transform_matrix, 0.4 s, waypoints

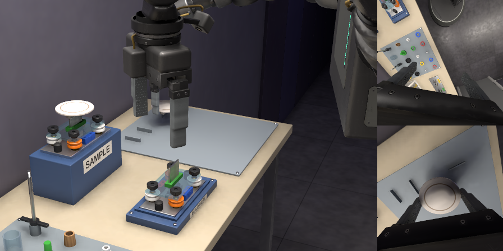R 573 -519 67, 1 0 -100, -48 -88 0, 92. L 419 359 400, 0 0 -100, -61 79 0, 110. Camera 268 1093 728, 13 -90 -41, -99 -15 1
right matrix: 0.875 -0.483 0.009 0.573 -0.483 -0.875 -0.001 -0.519 0.009 -0.003 -1.000 0.067; gripper: 0.092
left matrix: -0.791 -0.612 0.000 0.419 -0.612 0.791 -0.004 0.359 0.002 -0.003 -1.000 0.400; gripper: 0.110

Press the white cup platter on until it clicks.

right matrix: 0.876 -0.483 0.002 0.541 -0.483 -0.876 0.001 -0.373 0.001 -0.002 -1.000 0.094; gripper: 0.083
left matrix: -0.791 -0.612 0.000 0.420 -0.612 0.791 -0.004 0.360 0.002 -0.003 -1.000 0.400
